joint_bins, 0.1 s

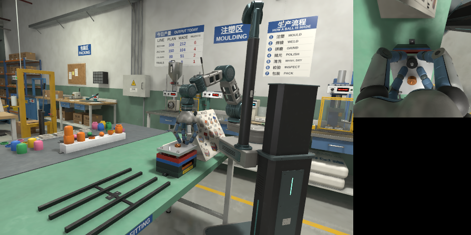R joints -13 -98 27 92 0 61 -66, 72 428 938, 0 0 -100, -100 5 0, 42, tips 0 -30 157, 30 0 158, 0 31 158, -30 0 158. Torso joints 581. Base. Camera -894 746 1207, 95 -26 -15, -26 -97 5

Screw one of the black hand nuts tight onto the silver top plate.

128 128 128 128 128 127 128 66 128 128 128 128 128 128 128 128 128 128 128 128 128 128 128 128
